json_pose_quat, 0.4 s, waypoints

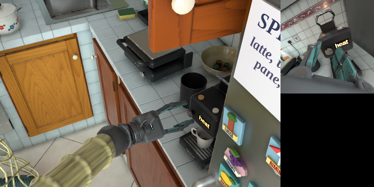R 854 -252 1077, 95 29 -9, 17 -76 -62, 46. Camera 633 -810 1730, 13 71 -69, 98 -20 -3
{"arm": {"position": [0.854, -0.252, 1.077], "rotation": [0.316, -0.723, 0.140, -0.598], "gripper": 0.046}}

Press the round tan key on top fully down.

{"arm": {"position": [0.846, -0.251, 1.109], "rotation": [0.349, -0.735, 0.267, -0.517], "gripper": 0.000}}
